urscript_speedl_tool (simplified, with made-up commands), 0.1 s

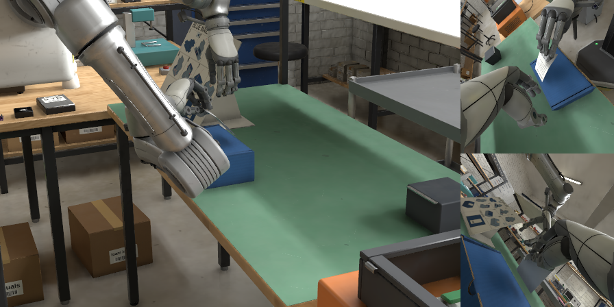R -83 521 1744, 57 58 58, 13 -76 64, 0, tips 18 48 132, 25 56 135, 6 56 133, -12 49 130. L -44 502 1888, -11 97 23, -40 -26 88, 50, tips 13 -18 134, 25 -84 136, 7 -84 135, -12 -85 132. Base. Camera 1477, -1 35 94, 100 2 0

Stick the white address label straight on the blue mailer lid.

right: speedl(in_tool([0.013, -0.039, 0.027, 0.00, 0.00, 0.00]), a=5)
right: rq_move(255)
right: set_thumb([0.000, 0.000, 0.000])
right: set_index([0.000, 0.000, 0.000])
right: set_middle([0.000, 0.000, 0.000])
right: set_ring([0.000, 0.000, 0.000])
left: speedl(in_tool([0.000, 0.000, 0.000, 0.00, 0.00, 0.00]), a=5)
left: rq_move(132)
left: set_thumb([0.000, 0.000, 0.000])
left: set_index([0.000, 0.000, 0.000])
left: set_middle([0.000, 0.000, 0.000])
left: set_ring([0.000, 0.000, 0.000])
set_base([0.000, 0.000, 0.00])
